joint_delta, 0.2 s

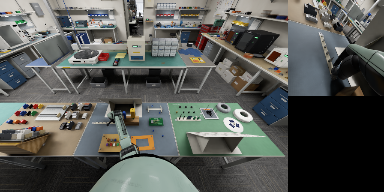R joints -25 23 67 14 -56 -25, 635 323 35, 0 0 -100, 71 71 -1, 0, tips 19 44 148, 22 70 150, 8 52 85, -14 48 75. Torso joints 750. Base. Head 0 45. Camera 112 0 933, 71 0 -71, 0 -100 0

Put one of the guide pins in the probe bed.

R501490544497471502500t501509497i501492497m500500497r500500498 B500500500 E500500
